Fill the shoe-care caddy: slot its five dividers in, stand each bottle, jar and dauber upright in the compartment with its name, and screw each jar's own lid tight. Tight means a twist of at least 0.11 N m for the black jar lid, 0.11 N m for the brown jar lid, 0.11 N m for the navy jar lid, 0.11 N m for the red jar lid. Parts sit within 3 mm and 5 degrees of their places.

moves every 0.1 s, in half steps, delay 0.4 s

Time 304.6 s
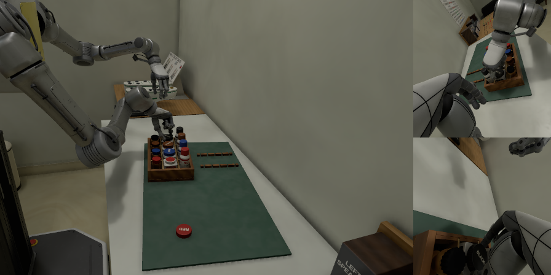C525 R466637537534591477557500582026t514520634i517578635m507548569r489545561e422604444 L448606593500600500436500577059t512487634i526411636m507411635r489456571e348568617

Rt501514497
Rt501511498i501489498
Rt500504500i501496500
Rt500499500i501500500
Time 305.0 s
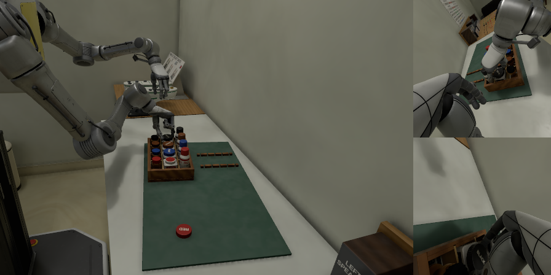C525 R466636537528591469574500568027t514521634i517578635m507549568r489546560e419603450 L448606593500600500436500577059t512487634i526411636m507411635r489456571e349568617

R499496497i501501500
Rt500499500
Ri500501500
Rt500497500i500503500
R499496497t499496500i499506500m500499504r500499503
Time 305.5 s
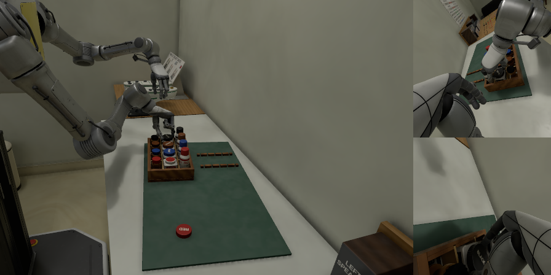C525 R466636537529591469574500568029t513519634i516579636m507549568r488546560e419603450 L448605593500600500436500577059t512487634i526411636m507411635r489456571e348568618

R499492497500498500500t500497500i500504500m500499506r500499506
R497488497500478500500t500499500i500502500m500500506r500499507
R496484494500454500500t500501500m500500507r501499506
R494488492500434500500m500500506r501499505
R495494490500422500500m500499505r501499504e564480415
